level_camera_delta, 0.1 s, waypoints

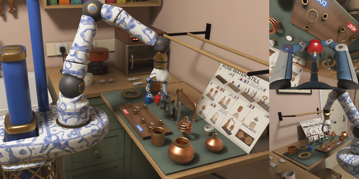R 132 562 1267, 3 100 2, -40 -1 92, 38, tips 0 -24 146, 25 15 146, -24 14 146. Base. Camera 708, 1 38 92, 100 -3 0

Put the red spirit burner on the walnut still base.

R479512519500507501486t500513495i484491493m515491493 B500499500
